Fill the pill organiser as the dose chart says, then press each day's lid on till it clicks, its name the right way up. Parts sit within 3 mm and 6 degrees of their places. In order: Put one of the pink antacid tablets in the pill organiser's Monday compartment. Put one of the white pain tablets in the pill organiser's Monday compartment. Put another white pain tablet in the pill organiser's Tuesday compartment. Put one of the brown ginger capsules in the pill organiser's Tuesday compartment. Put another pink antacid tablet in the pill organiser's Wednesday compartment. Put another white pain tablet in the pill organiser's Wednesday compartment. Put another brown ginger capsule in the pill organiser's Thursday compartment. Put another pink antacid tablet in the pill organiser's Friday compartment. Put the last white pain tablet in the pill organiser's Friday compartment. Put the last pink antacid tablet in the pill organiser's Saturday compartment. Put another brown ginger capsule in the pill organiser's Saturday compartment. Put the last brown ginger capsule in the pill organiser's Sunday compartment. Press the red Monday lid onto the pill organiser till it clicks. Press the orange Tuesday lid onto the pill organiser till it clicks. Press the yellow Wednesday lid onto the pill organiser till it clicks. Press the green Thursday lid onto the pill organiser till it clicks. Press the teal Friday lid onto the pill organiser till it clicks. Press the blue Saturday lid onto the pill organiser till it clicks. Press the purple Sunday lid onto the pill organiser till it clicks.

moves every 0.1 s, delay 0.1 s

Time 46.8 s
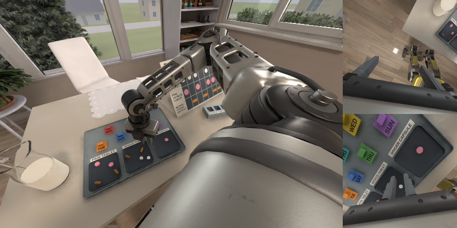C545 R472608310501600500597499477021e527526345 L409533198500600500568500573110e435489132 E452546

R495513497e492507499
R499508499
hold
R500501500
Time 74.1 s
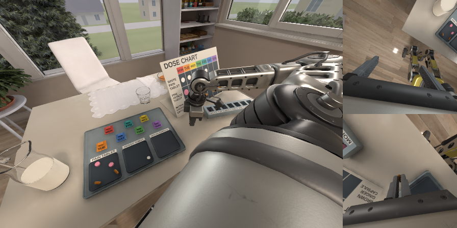C545 R531604337500600500495500400008e599535310 L409534198500600500568500573110e435490132 E452546

R547500525500494499500e517507469
R547500525500494499500e512503475
R547500526500494500500e509500480
R547500526500493500500e506501485
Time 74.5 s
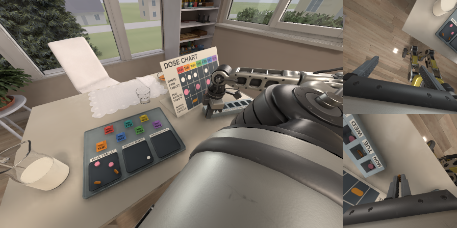C545 R553604347500600500504500400008e605537298 L409533198500600500568500573110e435490132 E452546

R546500526501493499500e504500490
R545500528501494499500e501500497
R544500529500494500500e499502502
R542500531500494500500e497499508
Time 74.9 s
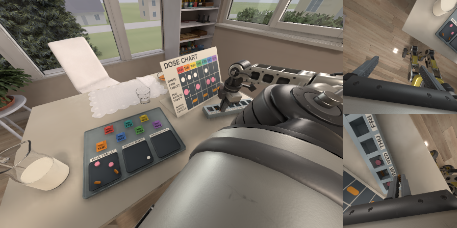C545 R574604359500600500513500401008e606538296 L409533198500600500568500573110e435490132 E452546

R537502533501494499500e494499515
R530505531501494499500e492499519
R519510521
R509513511
